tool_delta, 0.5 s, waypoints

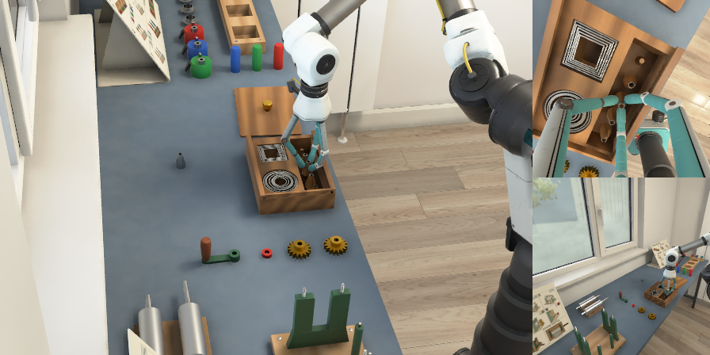R 136 1239 1522, 0 100 0, 100 0 7, 12, tips 0 -12 199, 11 6 199, -11 6 199. Base. Camera 1287, 2 64 76, 100 -3 0

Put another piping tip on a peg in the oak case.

R500500500500500500508t500496501i502502500m497502500 B500500500
